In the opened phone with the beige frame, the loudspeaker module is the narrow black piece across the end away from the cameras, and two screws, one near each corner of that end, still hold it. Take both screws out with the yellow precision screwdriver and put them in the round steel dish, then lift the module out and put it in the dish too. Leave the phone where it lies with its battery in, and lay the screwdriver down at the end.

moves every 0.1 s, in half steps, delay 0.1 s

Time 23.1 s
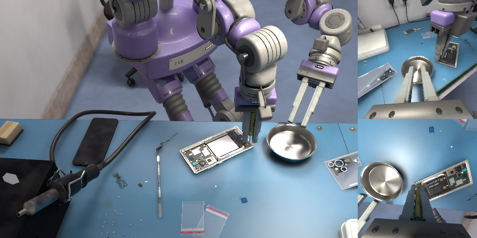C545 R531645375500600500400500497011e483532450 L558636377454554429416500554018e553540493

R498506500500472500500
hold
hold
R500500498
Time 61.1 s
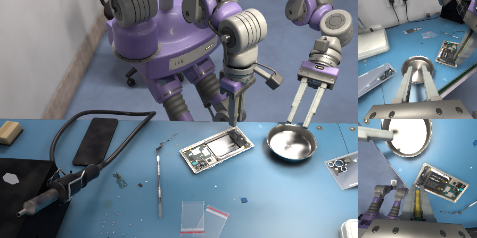C545 R525643388500600500431500428011e477527460 L558636377454554429416500554024e554541493

R500504500
R502510498
R502510498
R502508500
R500508500
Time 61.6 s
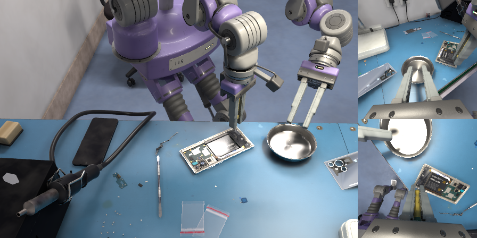C545 R525644388500600500431500428011e478527459 L558636377454554429416500554024e554541493

R500508500
hold
R500504500
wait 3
R500506500
R500508500
R500510500500492500500
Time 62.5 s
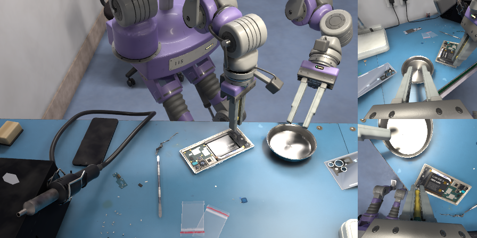C545 R525645388500600500431500428011e478527459 L558636377454554429416500554024e554541493

R500510500500450500500
R500510500500404500500
R500510500500382500500
R500510498500378500500
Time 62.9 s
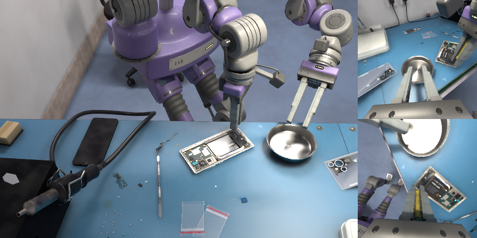C545 R525645388500600500460500408011e478527459 L558636377454554429416500554024e554541493

R500510498500376500500
R502510498502376500500
R502510500500376500500
R502510500500376500500
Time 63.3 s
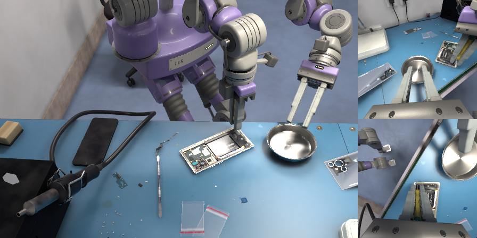C545 R525645388500600500556500417011e478527459 L558636377454554429416500554024e554541493

R500510500500376500500
R502510500502376500500
R502510500502376500500
R502510500500376500500
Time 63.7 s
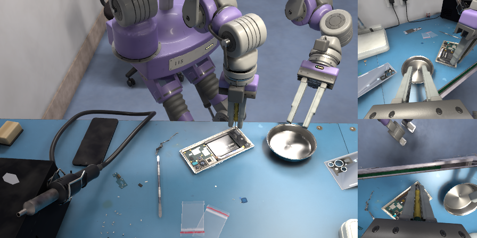C545 R525645388500600500598500481011e478527459 L558636377454554429416500554024e554541493

R500510500500376500500
R500508502500376500500
R500508502502376500500
R500508502502376502500
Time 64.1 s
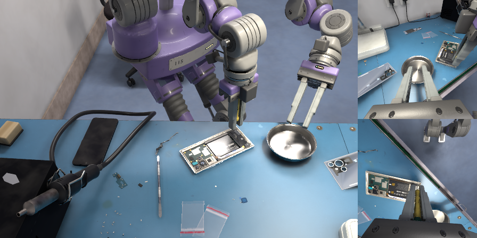C545 R525645388500600499576500565011e478527459 L558636377454554429416500554024e554541493

R500506502500376502500
R500506502500376500500
R500506500502376500500
R498506500502376500500
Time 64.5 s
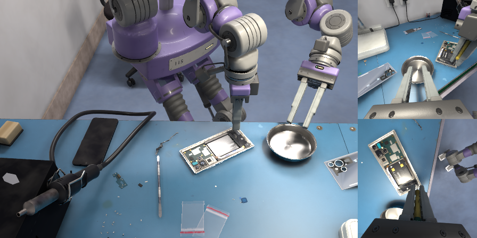C545 R525645388500600499496501600011e478527459 L558636377454554429416500554024e554541493

R498506500500376500500
R498506500500376500500
R498506500500376502500
R498506500500376502500
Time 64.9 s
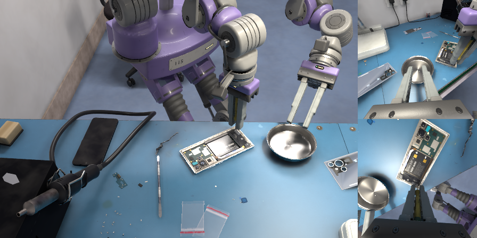C545 R525645388501600500419500559011e478527459 L558636377454554429416500554024e554541493

R498506500500376500500
R498506500500386500500
R500506500500428500500
R500506500500472502500
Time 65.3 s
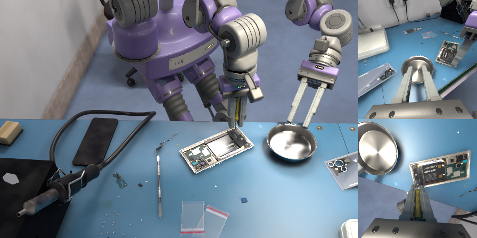C545 R525645388500600500403500475011e478527459 L558636377454554429416500554024e554541493

hold
R500506498500498500500
hold
hold
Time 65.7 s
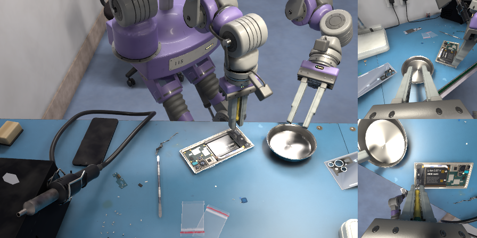C545 R525645388500600500407500463011e478527459 L558636377454554429416500554024e554541493

R500500500
R500496500500508500500
R500494500500550500500
R500496500500596500500
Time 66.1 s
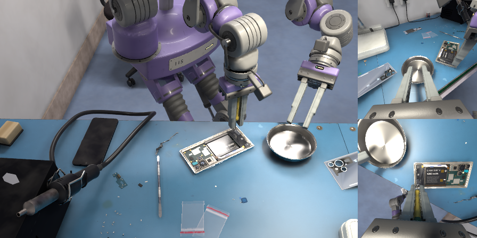C545 R525645388500600500405500469011e478527459 L558636377454554429416500554024e554541493

R500500500500618500500
R500500500500622500500
R500500500500622500500
R500500500500622500500
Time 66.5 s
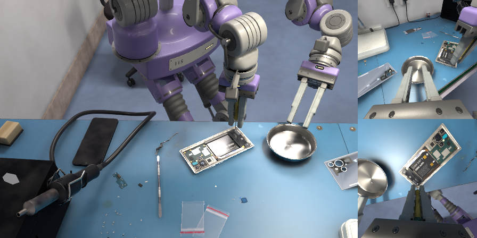C545 R525644388500600500421500561011e478527459 L558636377454554429416500554024e554541493

R500500500500622500500
R500500500500622500500
R500500500500622500500
R500500500500622500500
